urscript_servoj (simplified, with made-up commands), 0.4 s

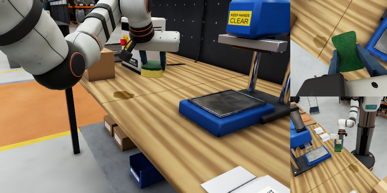R joints 33 5 86 6 -87 -2, 589 -248 1011, 52 2 -85, 3 -100 0, 46. Torso joints 874. Camera -71 -432 1175, 89 26 -37, 28 -96 1
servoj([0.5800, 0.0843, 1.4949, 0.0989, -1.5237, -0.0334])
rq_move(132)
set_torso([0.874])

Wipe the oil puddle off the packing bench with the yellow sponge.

servoj([0.9299, 0.0077, 0.9374, 0.1273, -1.3192, -0.2289])
rq_move(135)
